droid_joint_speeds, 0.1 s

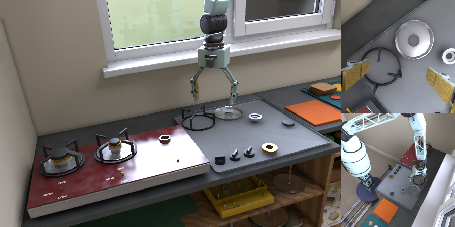R joints 76 59 106 2 14 55, 217 -718 871, 1 0 -100, -73 68 -1, 152. Torso joints 333. Base. Camera 749 416 1409, -25 -87 -43, -95 31 -7

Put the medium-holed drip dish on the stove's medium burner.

[0.29, 0.13, -0.11, 0.11, -0.02, -0.45, 0.14, 0.000, 0.000, 0.000, 0.00]
